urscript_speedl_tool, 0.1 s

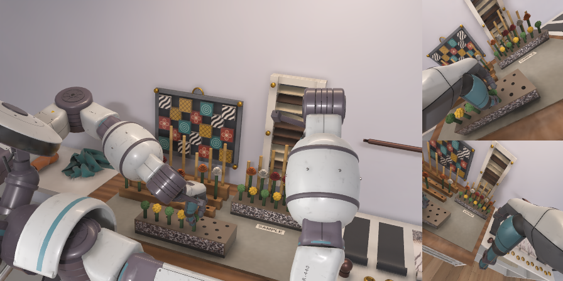R 273 490 996, 0 100 0, 36 0 93, 119, tips 21 -14 152, 30 130 154, 6 130 155. L -14 737 1171, 7 97 22, -36 23 -90, 18, tips 21 -40 153, 31 -79 154, 4 -77 150. Base. Camera 860, 2 38 93, 100 -5 0

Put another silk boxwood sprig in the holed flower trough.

speedl(in_tool([0.000, 0.000, 0.000, 0.00, 0.00, 0.00]), a=5) # right
rq_move(0) # right
set_thumb([0.000, 0.000, 0.000]) # right
set_index([0.000, 0.000, 0.000]) # right
set_middle([0.000, 0.000, 0.000]) # right
speedl(in_tool([0.000, 0.000, 0.000, 0.00, 0.00, 0.00]), a=5) # left
rq_move(248) # left
set_thumb([0.000, 0.000, 0.000]) # left
set_index([0.000, 0.000, 0.000]) # left
set_middle([0.000, 0.000, 0.000]) # left
set_base([0.000, 0.000, 0.00])
